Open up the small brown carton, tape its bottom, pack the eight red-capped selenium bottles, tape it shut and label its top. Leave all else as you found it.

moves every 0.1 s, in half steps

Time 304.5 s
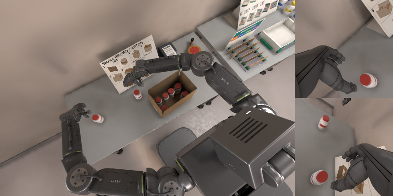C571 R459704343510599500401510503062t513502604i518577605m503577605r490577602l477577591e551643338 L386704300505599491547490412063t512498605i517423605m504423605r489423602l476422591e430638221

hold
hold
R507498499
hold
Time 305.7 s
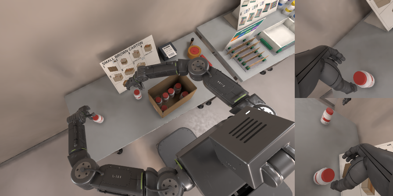C571 R459721343510599499401510503062t513502604i518577605m503577605r490577602l477577591e549651336 L386721300505599491547489412062t512498605i517423605m504423605r489423602l476422591e430644224

R506632494e482598458 L503632490
R507618495e484600455 L505618491
R507598495e485592453 L506598494
R508566498e488566464 L506564497
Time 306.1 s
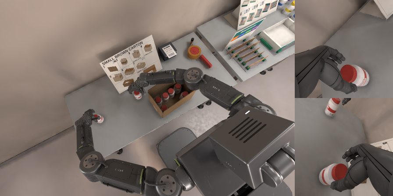C571 R459737342510599499401510503062t513502604i518577605m503577605r490577602l477577591e547665330 L386737299505599491547489412062t512498605i517423605m504423605r489423602l476422591e432655229

R505536498 L505534498
hold
R505504498
hold
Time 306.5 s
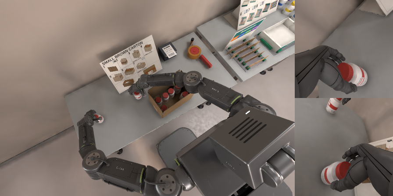C571 R459742342510599500401510503062t513502604i518577605m503577605r490577602l477577591e546669328 L386742299505599491547490412062t512498605i517423605m504423605r489423602l476422591e433658230

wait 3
R504496497
R504494497 L505494498
hold
hold
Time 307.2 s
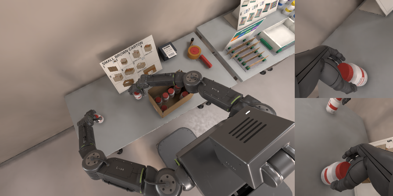C571 R459742342510599500401510503062t513502604i518577605m503577605r490577602l477577591e546669328 L386742299505599491547490412062t512498605i517423605m504423605r489423602l476422591e433657230

R505496498
hold
hold
hold
Rt500507500i500493500m500494500r500494500l500495501 Lt500495500i500506500m500506500r500505500l500505501
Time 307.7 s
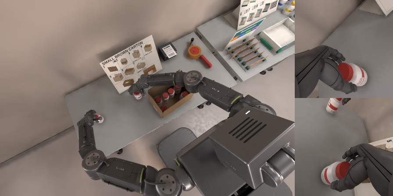C571 R459742342510599500401510503062t513502604i518577605m503577605r490577602l477577591e547669328 L386742299505599491547490412062t512498605i517423605m504423605r489423602l476422591e433657230

Rt500513500i500488500m500489500r500488500l500489501 Lt500489500i500511500m500511500r500511500l500511501
Rt500513500i500487500m500488500r500488500l500488500 Lt500488500i500512500m500512500r500511500l500512501
Rt500512500i500488500m500488500r500488500 Lt500489500i500512500m500512500r500512500l500512500
Rt500502500i500498500m500499500r500494500l500497499 Lt500490500i500505500m500507500r500505500l500504500
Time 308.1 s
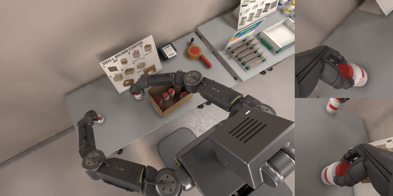C571 R459742342510599500401510503036t513515605i518561605m503565606r490563602l477564592e547669328 L386742299505599491547490412037t512487605i517437605m504436606r489437603l476437592e433657230

Rt501514497i499494499m500497499r500496500l500498500 Lt500499500i500505500m499500500r500506500l500504500
Rt502529491i499488497m500493497 Lt500494499m500503499r500505500l500504500
Rt503536486i499482495m500489497 Lt502479495i500511498m500507498
Rt502533487m500487496r500494499 Lt502472492i500515496m501509497
